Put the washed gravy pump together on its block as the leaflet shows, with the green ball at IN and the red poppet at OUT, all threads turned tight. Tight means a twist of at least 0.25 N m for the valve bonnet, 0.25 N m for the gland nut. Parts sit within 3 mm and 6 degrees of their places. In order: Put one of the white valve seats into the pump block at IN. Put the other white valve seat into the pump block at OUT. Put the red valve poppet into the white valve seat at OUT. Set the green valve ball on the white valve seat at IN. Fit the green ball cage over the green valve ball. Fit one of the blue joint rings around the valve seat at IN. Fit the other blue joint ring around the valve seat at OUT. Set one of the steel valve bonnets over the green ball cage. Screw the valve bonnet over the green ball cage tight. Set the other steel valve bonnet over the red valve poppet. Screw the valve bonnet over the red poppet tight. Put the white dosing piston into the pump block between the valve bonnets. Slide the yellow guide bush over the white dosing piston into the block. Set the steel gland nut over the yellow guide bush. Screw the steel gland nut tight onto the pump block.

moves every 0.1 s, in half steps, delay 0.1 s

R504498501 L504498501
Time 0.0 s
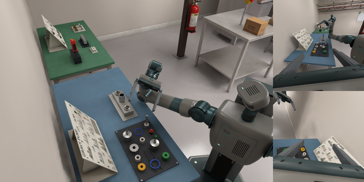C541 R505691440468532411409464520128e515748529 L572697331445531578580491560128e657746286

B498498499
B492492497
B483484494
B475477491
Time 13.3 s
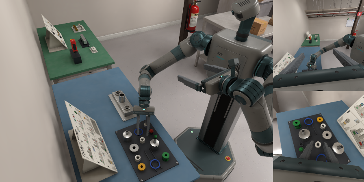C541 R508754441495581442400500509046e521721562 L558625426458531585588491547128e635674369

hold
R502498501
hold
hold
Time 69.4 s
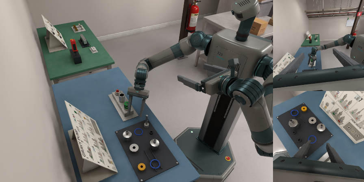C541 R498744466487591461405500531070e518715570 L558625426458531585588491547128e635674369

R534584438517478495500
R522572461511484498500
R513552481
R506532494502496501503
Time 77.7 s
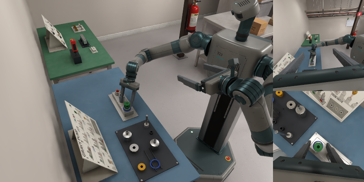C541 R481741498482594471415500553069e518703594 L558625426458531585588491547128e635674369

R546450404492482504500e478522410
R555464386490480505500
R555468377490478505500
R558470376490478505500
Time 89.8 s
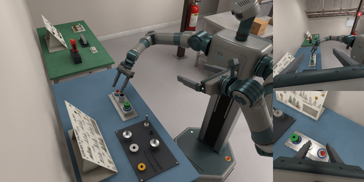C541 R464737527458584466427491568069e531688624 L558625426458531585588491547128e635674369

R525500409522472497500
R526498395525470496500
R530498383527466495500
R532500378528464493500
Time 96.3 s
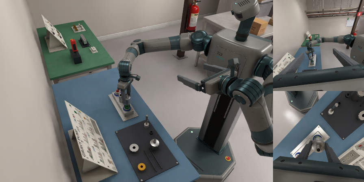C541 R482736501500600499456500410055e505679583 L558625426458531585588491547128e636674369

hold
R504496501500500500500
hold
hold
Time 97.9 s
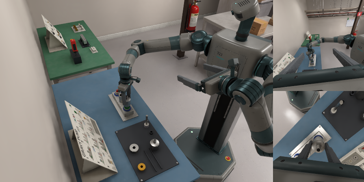C541 R482743502500600500457500410055e505681584 L558625426458531585588491547128e635674369

R504532499
R504522499
R503512499
R502504501
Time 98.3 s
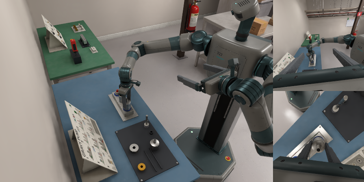C541 R482749502500600500457500409055e506684584 L558625426458531585588491547128e636674369

hold
hold
hold
R504500501500542500500
R502500501500586500500
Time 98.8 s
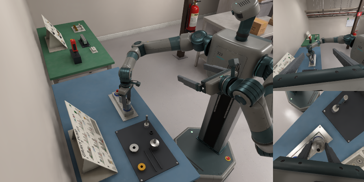C541 R482749502500600500457500410055e506684584 L558625426458531585588491547128e636674369

R502500501500618500500
R502500501500626500500
R502500501500628500500
R502500501500628500500
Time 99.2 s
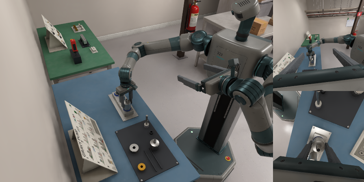C541 R482749502500600500411500455055e507686584 L558625426458531585588491547128e635674369

R502500501500630500500
R501500503500630500500
R501500503500630500500
R501500503500628500500
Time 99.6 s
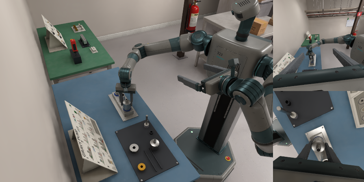C541 R482749502500600500402500520055e507689583 L558625426458531585588491547128e635674369

R501500503500628500500
R501500503500628500500
R501500503500630500500
R501500503500630500500
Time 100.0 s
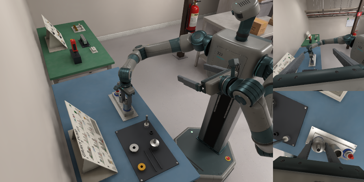C541 R482749502500600500451500587055e509692583 L558625426458531585588491547128e635674369

R501500503500630500500
R503500503500628500500
R503500503500628500500
R503500503500628500500
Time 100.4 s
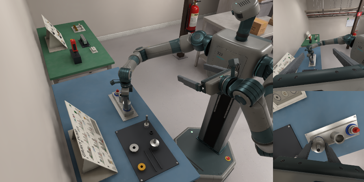C541 R482749502500600500525500597055e510696582 L558625426458531585588491547128e635674369

R503500503500630500500
R503500503500630500500 L504498501
R503500503500630500500
R503500503500622500500
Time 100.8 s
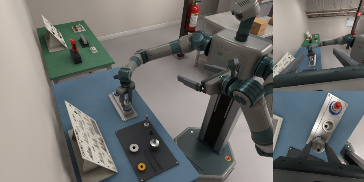C541 R482749502500600500580500560055e511699581 L558625426458531585588491547128e635674369

R503500503500586500500
R503500503500546500500
hold
hold
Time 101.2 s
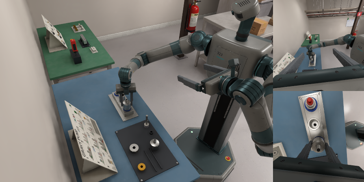C541 R482750502500600500600500508055e512703580 L558625426458531585588491547128e636674369

hold
hold
R503502503500500500511
hold
hold
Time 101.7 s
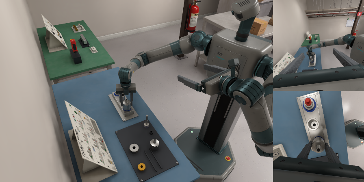C541 R482750503500600500600500507067e513703580 L558625426458531585588491547128e635674369

hold
R503498499499474502500
R503498499499432502500e487472506
R503496499500392500500
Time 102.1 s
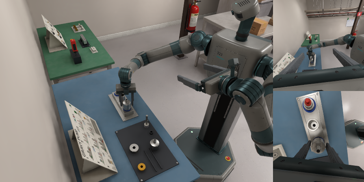C541 R482750503500600500599500514066e512701580 L558625426458531585588491547128e635674369

R502496501500372500500e482456511
R502496501500366500500
R502496501500364500500
R503496499500362500500
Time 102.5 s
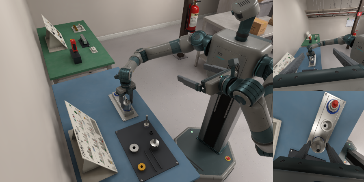C541 R482750503500600500571500570066e510696582 L558625426458531585588491547128e635674369

R504498499500362500500
R502496501500364500500
R502496501500364500500
R502496501500364500500
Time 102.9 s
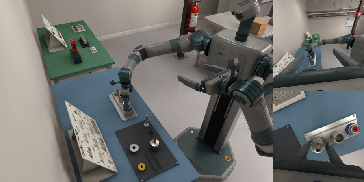C541 R482750503500600500498500600066e508692583 L558625426458531585588491547128e635674369

R504498499500364500500
R503496499498364499500
R502496501500362500500
R502498501500362500500
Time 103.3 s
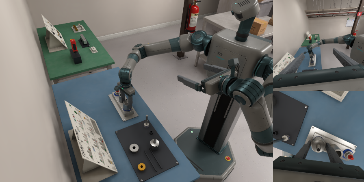C541 R482750502500600500426500568066e507689584 L558625426458531585588491547128e635674369

R503496499500362500500
R504498499500364500500
R502496501500364500500
R502496501500364500500
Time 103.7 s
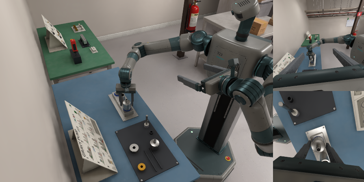C541 R482750503500600500401500483066e506685584 L558625426458531585588491547128e635674369

R502496501500364500500
R504498501500364500500
R503496499500364500500
R503498499500362500500
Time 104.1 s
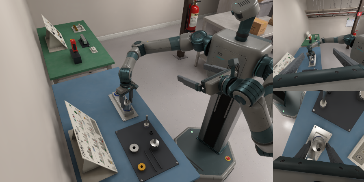C541 R482750503500600500436500423066e506683585 L558625426458531585588491547128e635674369

R503496499500362500500
R502496501500362500500
R502496501500364500500
R504498501500364500500
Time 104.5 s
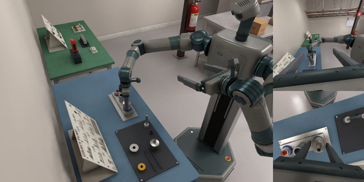C541 R482750503500600500522500402066e505681585 L558625426458531585588491547128e635674369

R504498499500364500500
R503496499499388502500
R503498499501430503500
hold
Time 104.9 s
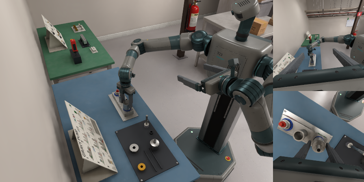C541 R482750502500600500582500442066e505679585 L558625426458531585588491547128e635674369

hold
R504496501500498500460
R504496501500500500460
R502496501500500500460
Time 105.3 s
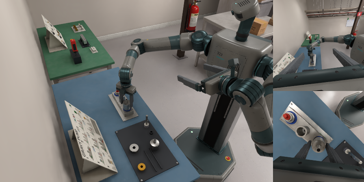C541 R482750502500600500586500449055e505679585 L558625426458531585588491547128e635674369

R502496501500500500490
R502496501500526500490
R502496501500570500490
R502496501500608500500
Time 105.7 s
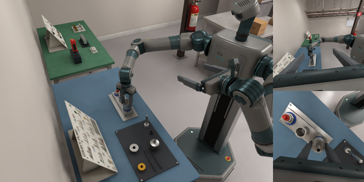C541 R482750502500600500582500442056e505679585 L558625426458531585588491547128e635674369

R502498501500630500500
R502498501500636500500
R502498501498638499500
R502498501498640499500
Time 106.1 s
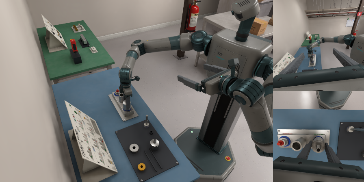C541 R482750502500600500511500401056e506682584 L558625426458531585588491547128e635674369

R501498503498640499500
R501498503498640499500
R501498503498638499500
R501498503500640500500e501508496
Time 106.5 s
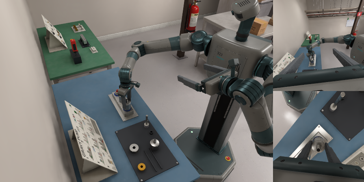C541 R482750502500600500435500424056e506684584 L558625426458531585588491547128e636674369

R501498503499640502500
R501498503499640502500
R501498503499638502500
R503498503500638500500
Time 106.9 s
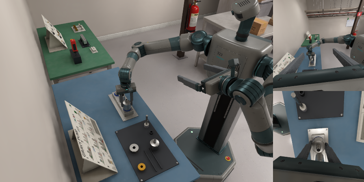C541 R482750502500600500400500497056e507686584 L558625426458531585588491547128e635674369

R503498503500640500500
R503498503500640500500
R503498503500640500500
R503498503500638500500
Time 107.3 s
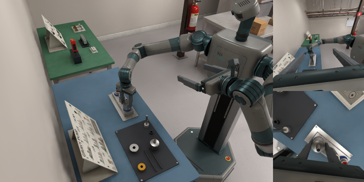C541 R482750502500600500430500571056e508689584 L558625426458531585588491547128e635674369

R503498503500638500500
R503498503500638500500
R503498503500640500500
R504498501500640500500
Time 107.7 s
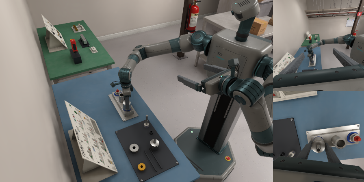C541 R482750502500600500494500600056e508691583 L558625426458531585588491547128e635674369

R504498501500640500500
R504498501500638500500
R504498501500638500500
R504498501500640500500
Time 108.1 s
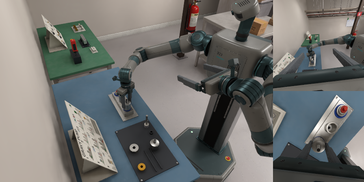C541 R482750502500600500576500565056e510696582 L558625426458531585588491547128e635674369

R504498501500640500500
R504498501500616500500
R504496501500570500500
hold
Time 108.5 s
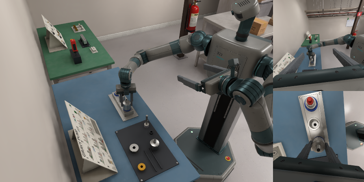C541 R482750502500600500600500502056e511700581 L558625426458531585588491547128e635674369

R504496501500508500500
hold
hold
R504496501500500500511
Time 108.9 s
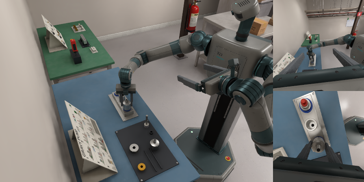C541 R482750502500600500600500498056e511700581 L558625426458531585588491547128e635674369

hold
hold
hold
R501498498500492500500
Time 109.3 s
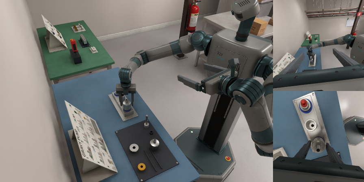C541 R482750503500600500600500498067e512700581 L558625426458531585588491547128e635674369

R503498499500454500500
R502498501500410500500
R502498501500378500500
R502496501500366500500
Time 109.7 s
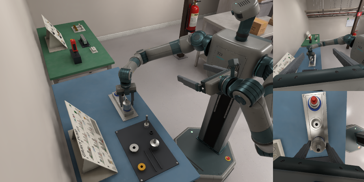C541 R482750502500600500592500539067e511698581 L558625426458531585588491547128e635674369

R502498501500362500500
R502496501500360500500
R502498501500360500500
R504496501498360499500
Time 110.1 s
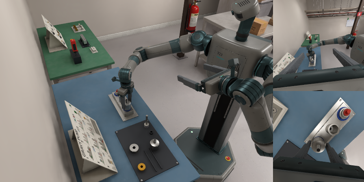C541 R482750502500600501535499594067e509693582 L558625426458531585588491547128e635674369

R504498501498360499500
R503498499499360502500
R503496499499362502500
R503496499500362500500
